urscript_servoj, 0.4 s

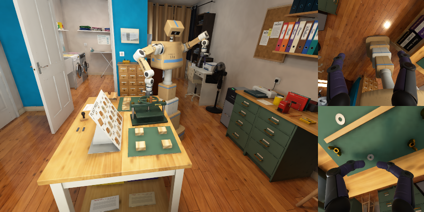R joints 67 78 -113 88 -44 -3 -16, 233 -557 836, -1 0 -100, -43 90 1, 25, tips 0 -21 130, 0 20 131. L joints 124 10 -105 90 -82 33 -102, 389 128 1183, 0 0 -100, 0 -100 0, 126, tips 0 75 146, 0 -74 147. Torso joints 618. Base. Camera 1272 -1539 1464, -61 67 -41, 72 69 5
servoj([1.1667, 1.3696, -1.9747, 1.5342, -0.7668, -0.0502, -0.2867]) # right
rq_move(205) # right
set_thumb([0.000, -0.021, 0.130]) # right
set_index([0.000, 0.020, 0.131]) # right
servoj([2.1650, 0.1797, -1.8351, 1.5736, -1.4232, 0.5777, -1.7824]) # left
rq_move(0) # left
set_thumb([0.000, 0.075, 0.146]) # left
set_index([0.000, -0.074, 0.147]) # left
set_torso([0.618])
set_base([0.000, 0.000, 0.0000])

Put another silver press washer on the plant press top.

servoj([1.1532, 1.3636, -1.9774, 1.5293, -0.7473, -0.0539, -0.2851]) # right
rq_move(204) # right
set_thumb([0.000, -0.022, 0.130]) # right
servoj([2.1650, 0.1790, -1.8356, 1.5724, -1.4235, 0.5783, -1.7833]) # left
set_base([0.000, 0.000, 0.0003])
